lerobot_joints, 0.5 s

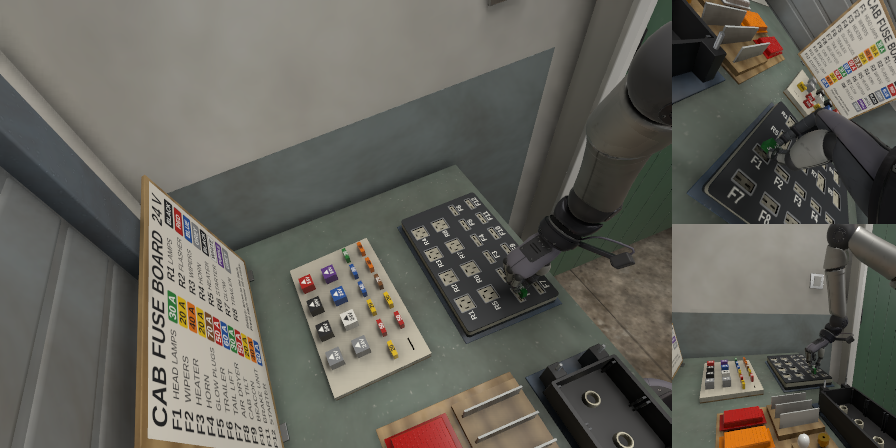R joints 130 23 -44 135 -54 56 13, 299 -351 70, 0 0 -100, 100 -2 0, 0, tips 13 31 105, 13 48 106, 5 38 54, -9 36 48. Torso joints 825. Base. Camera 619 -99 737, -7 -64 -77, -93 32 -19
{"j1.pos": 130.0, "j2.pos": 23.3, "j3.pos": -44.0, "j4.pos": 134.6, "j5.pos": -54.0, "j6.pos": 56.2, "j7.pos": 12.6, "grip.pos": 0, "thumb_x.pos": 12.8, "thumb_y.pos": 30.9, "thumb_z.pos": 104.7, "index_x.pos": 13.3, "index_y.pos": 48.0, "index_z.pos": 105.9, "middle_x.pos": 5.3, "middle_y.pos": 37.7, "middle_z.pos": 53.9, "ring_x.pos": -8.6, "ring_y.pos": 35.6, "ring_z.pos": 48.1, "t1.pos": 825.1, "forward.pos": 0.0, "left.pos": 0.0, "turn_left.pos": 0.0}

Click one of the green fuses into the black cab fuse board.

{"j1.pos": 127.9, "j2.pos": 24.7, "j3.pos": -42.2, "j4.pos": 133.9, "j5.pos": -50.8, "j6.pos": 56.5, "j7.pos": 11.5, "grip.pos": 0, "thumb_x.pos": 13.7, "thumb_y.pos": 39.1, "thumb_z.pos": 101.8, "index_x.pos": 15.3, "index_y.pos": 40.1, "index_z.pos": 102.7, "middle_x.pos": 5.3, "middle_y.pos": 37.7, "middle_z.pos": 53.7, "ring_x.pos": -8.6, "ring_y.pos": 35.7, "ring_z.pos": 48.0, "t1.pos": 825.1, "forward.pos": 0.0, "left.pos": -0.1, "turn_left.pos": 0.0}
